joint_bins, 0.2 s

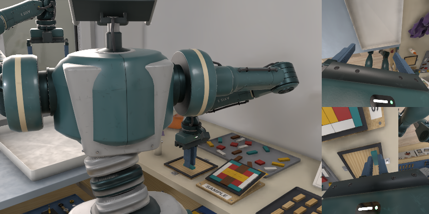R joints 84 84 -120 141 -121 69 39, 237 -299 47, 0 0 -100, -40 91 0, 16. L joints 112 26 -90 71 -74 105 -133, 527 148 376, 0 0 -100, 0 -100 0, 110. Torso joints 394. Base. Camera -805 153 611, 91 -30 -30, -31 -95 1

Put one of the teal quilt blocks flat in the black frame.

123 122 126 124 122 123 133 30 128 128 128 128 128 128 128 255 128 128 128 128
